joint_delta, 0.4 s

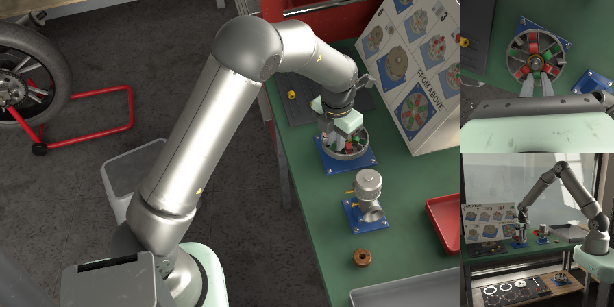R joints 64 38 12 104 -11 39 13, 341 -419 54, 1 0 -100, -86 -51 -1, 16. Torso joints 493. Base. Camera -432 -190 1042, 63 2 -78, -14 -98 -14

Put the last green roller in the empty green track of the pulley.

R500496500500501504500500 B500500500
